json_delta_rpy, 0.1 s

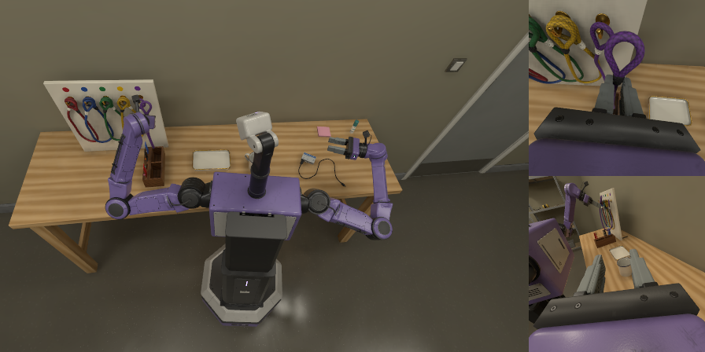R 353 -333 306, 20 98 -6, 98 -20 0, 42. L 382 480 339, 77 15 -62, 10 -99 -11, 15. Base. Camera -536 68 1283, 57 -8 -82, 1 -99 11

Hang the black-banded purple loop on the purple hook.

{"left": {"position": {"x": 7.6, "y": 5.6, "z": -3.7}, "rotation": {"roll": -0.9, "pitch": -1.9, "yaw": 0.5}, "grip": 0.00}}
